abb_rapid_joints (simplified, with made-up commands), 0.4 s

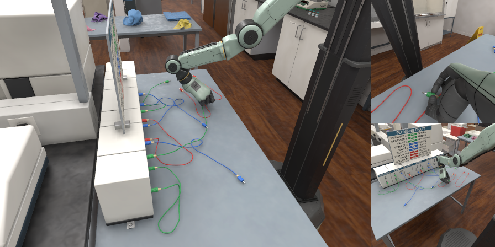R joints 12 34 39 1 -112 -123, 481 -121 31, -34 -43 -84, -56 81 -18, 0, tips 23 42 128, 25 67 131, 8 53 76, -13 51 68. Torso joints 822. Base. Camera 785 950 680, -15 -80 -58, -98 18 0
MoveAbsJ [11.5,34.1,38.9,1.3,-111.7,-123.1], v10, fine, tool0;
g_MoveTo 0.0;
Set_thumb [22.7,41.7,128.4];
Set_index [25.0,67.5,130.6];
Set_middle [8.2,53.5,76.2];
Set_ring [-13.4,50.8,67.9];
Set_torso [822.2];
Set_base [0.0,0.0,0.0];

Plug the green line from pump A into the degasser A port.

MoveAbsJ [10.6,27.6,59.4,-0.3,-110.0,-98.1], v300, fine, tool0;
Set_thumb [22.7,50.4,125.1];
Set_index [26.0,59.5,126.4];
Set_middle [8.2,53.1,76.5];
Set_ring [-13.4,50.5,68.1];
Set_base [-0.1,0.0,0.0];
